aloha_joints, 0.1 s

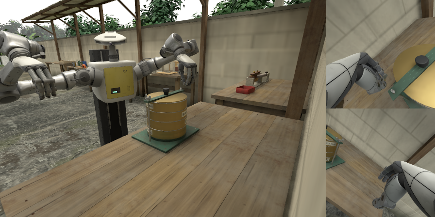R joints 14 85 23 118 87 -75 18, 550 -484 283, 24 7 -97, 94 25 25, 61, tips 12 12 134, 25 90 136, 6 89 135, -11 90 131. L joints 103 62 -79 117 74 -78 82, 652 121 259, 2 -1 -100, -100 0 -2, 9, tips 16 -36 133, 25 -61 135, 6 -62 135, -11 -57 132. Torso joints 553. Base. Camera 1275 -540 424, -74 59 -32, 63 78 -2
[1.806, 1.074, -1.384, 2.045, 1.296, -1.368, 1.428, 0.09, 0.016, -0.036, 0.133, 0.025, -0.061, 0.135, 0.006, -0.062, 0.135, -0.011, -0.057, 0.132, 0.243, 1.475, 0.401, 2.065, 1.519, -1.310, 0.319, 0.59, 0.012, 0.012, 0.134, 0.025, 0.090, 0.136, 0.006, 0.089, 0.135, -0.011, 0.090, 0.131, 0.553, 0.000, 0.000, 0.000]

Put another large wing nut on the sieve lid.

[1.848, 1.059, -1.418, 2.091, 1.303, -1.467, 1.621, 0.00, 0.015, -0.046, 0.131, 0.024, -0.056, 0.133, 0.006, -0.060, 0.134, -0.011, -0.057, 0.132, 0.241, 1.473, 0.401, 2.066, 1.517, -1.309, 0.319, 0.59, 0.012, 0.012, 0.134, 0.025, 0.090, 0.136, 0.006, 0.090, 0.135, -0.011, 0.091, 0.131, 0.554, 0.000, 0.000, 0.000]
